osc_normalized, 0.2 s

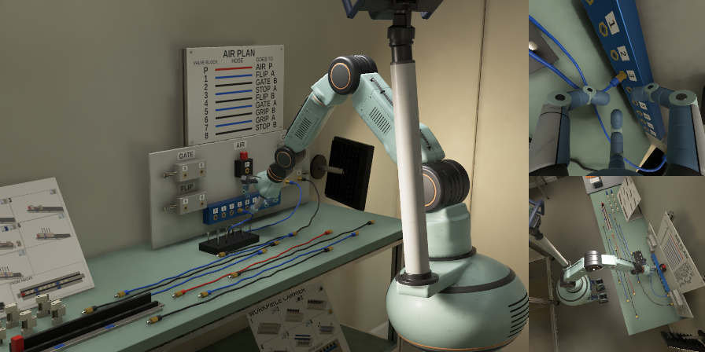R 654 -95 84, 66 -8 -75, 40 -80 44, 29, tips 0 -19 133, 25 15 136, -17 9 132. Base. Camera -790 1548 659, 63 -74 -21, -76 -65 1

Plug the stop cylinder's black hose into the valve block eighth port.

[-0.174, -0.134, -0.002, -0.048, 0.269, -0.020, 0.68, 0.000, 0.000, 0.000, -0.026, -0.016, -0.012, 0.000, 0.000, 0.000, 0.000, 0.000, 0.000]
